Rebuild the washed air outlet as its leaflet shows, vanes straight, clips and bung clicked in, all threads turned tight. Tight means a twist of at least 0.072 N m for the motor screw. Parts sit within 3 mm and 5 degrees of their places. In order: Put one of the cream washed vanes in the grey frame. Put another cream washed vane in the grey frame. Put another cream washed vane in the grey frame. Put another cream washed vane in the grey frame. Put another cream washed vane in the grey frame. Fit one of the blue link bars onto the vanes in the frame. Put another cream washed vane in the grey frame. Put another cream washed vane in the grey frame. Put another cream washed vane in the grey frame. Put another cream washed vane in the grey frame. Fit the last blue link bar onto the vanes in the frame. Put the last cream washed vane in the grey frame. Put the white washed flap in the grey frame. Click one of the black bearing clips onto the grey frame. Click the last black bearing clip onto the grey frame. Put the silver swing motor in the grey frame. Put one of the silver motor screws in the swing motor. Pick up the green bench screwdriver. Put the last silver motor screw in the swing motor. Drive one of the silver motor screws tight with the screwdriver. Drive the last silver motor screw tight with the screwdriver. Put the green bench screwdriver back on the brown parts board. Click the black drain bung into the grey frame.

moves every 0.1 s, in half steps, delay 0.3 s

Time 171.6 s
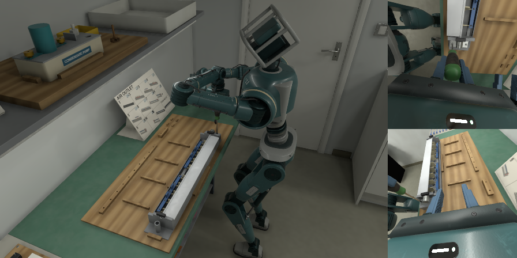C535 R490703598468550420407500537044e573691676 L525698571500600499410501543029e484637509

L500500497500386500500
L500500497500386500500e510472493
L501500498499386502500
L501500498499386502500
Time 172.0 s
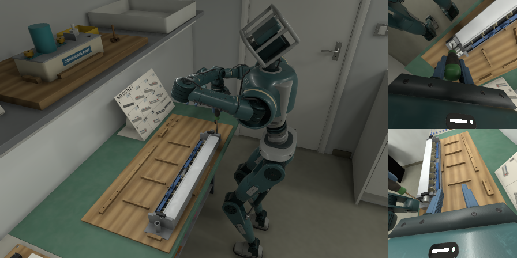C535 R490703598468550420407500537044e573691676 L525698571501600499408500461029e485631508

L501500498500386503500
L501500498500386503500e517464497
L501500498500392500500
L501500498500432500500
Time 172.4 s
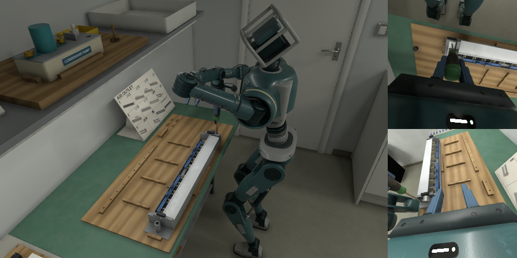C535 R490703598468550420407500537044e573691676 L525698571501600500469500405029e487626508

L500504500
L500508500500496500500
L501512498
hold
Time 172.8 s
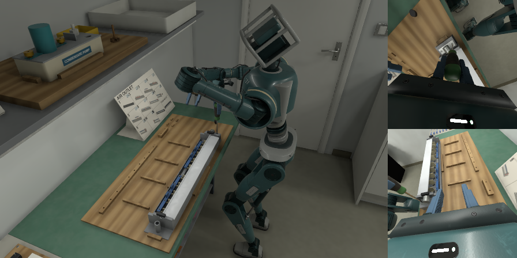C535 R490703598468550420407500537044e573691676 L525698570500600501539500408029e490620507

hold
L498510499498502499500
hold
hold
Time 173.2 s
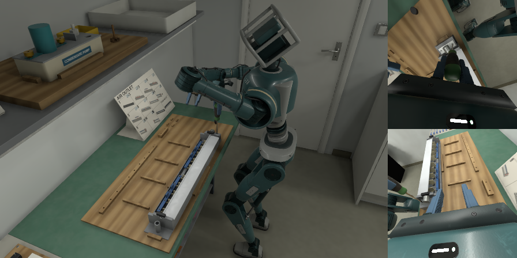C535 R490703598467550420407500537044e573691676 L525698570500600501541501409029e490620508

L501510498500548500500
L500510500498596499500
L497510500498618499500e483534503
L497510500500620497500e486532502
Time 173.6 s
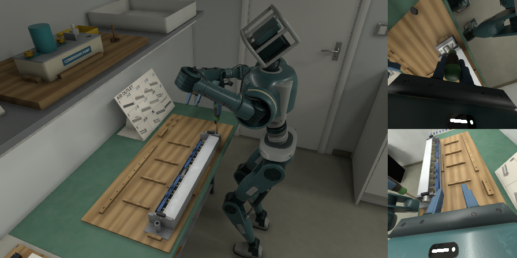C535 R490703598467550420407500537044e573691676 L525698571500600501537501407029e490621507

L499510502500618497500e487532505
L499510502498618499500e487532508
L500510503498620499500e485532507
L502510501500618497500e488530506
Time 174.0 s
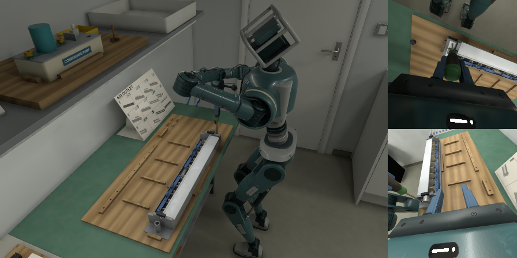C535 R490703598467550420407500537044e573691676 L525698571501600500465500406029e487626508

L502510501501618498500e489528505
L502510501501620498500e491530506
L502510501500620497500e491530506
L502510501500618497500e492528504
